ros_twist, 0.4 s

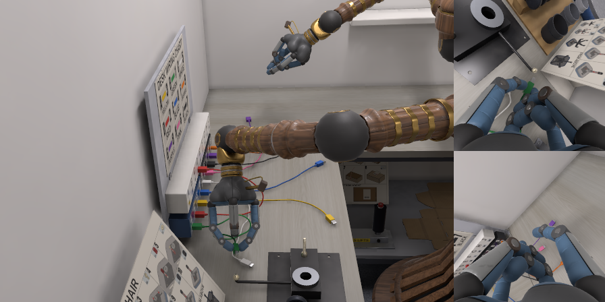R 702 -466 244, 78 5 -63, -63 -4 -78, 0, tips 0 27 137, 22 0 179, 0 -26 93, -23 1 179. L 715 398 81, -11 63 -76, -15 75 64, 0, tips 0 -26 137, 15 -4 177, 0 26 94, -13 0 176. Base. Camera 508 1443 962, 17 -85 -49, -98 -17 -6

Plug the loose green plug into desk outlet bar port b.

right_twist: {linear: {x: 0.000, y: -0.002, z: 0.001}, angular: {x: 0.00, y: 0.00, z: 0.00}}
right_gripper: {position: 0.000}
right_thumb: {thumb_x: 0.000, thumb_y: 0.000, thumb_z: 0.000}
right_index: {index_x: 0.000, index_y: 0.000, index_z: 0.000}
right_middle: {middle_x: 0.000, middle_y: 0.000, middle_z: 0.000}
right_ring: {ring_x: 0.000, ring_y: 0.000, ring_z: 0.000}
left_twist: {linear: {x: -0.180, y: -0.113, z: -0.018}, angular: {x: 0.00, y: 0.01, z: 0.26}}
left_gripper: {position: 0.000}
left_thumb: {thumb_x: 0.000, thumb_y: 0.000, thumb_z: 0.000}
left_index: {index_x: 0.000, index_y: 0.000, index_z: 0.000}
left_middle: {middle_x: 0.000, middle_y: 0.000, middle_z: 0.000}
left_ring: {ring_x: 0.000, ring_y: 0.000, ring_z: 0.000}
cmd_vel: {linear: {x: 0.000, y: 0.000}, angular: {z: 0.000}}
